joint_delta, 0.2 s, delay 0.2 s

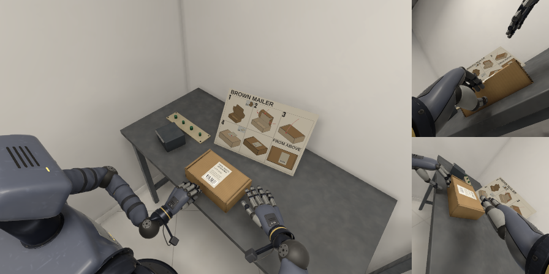R joints -19 77 17 115 110 -43 -42, 467 -330 116, 26 24 -94, 63 69 35, 28, tips 56 104 74, 27 144 97, 4 150 106, -18 145 97, -40 123 85. L joints 42 13 -97 112 -53 -92 89, 451 -79 54, 82 -15 -56, -55 7 -83, 20, tips 15 -30 125, 21 -64 125, 4 -65 126, -12 -65 121, -28 -67 110. Torso joints 673. Base. Camera 98 -386 865, 57 41 -71, 58 -82 -1

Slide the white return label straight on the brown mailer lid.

R503493503496496489498499i500500500m500503496r500499501l500499501 L539618515649532493470520t500510500i500490500m500490500r500490500l500489499 T501 B500500500
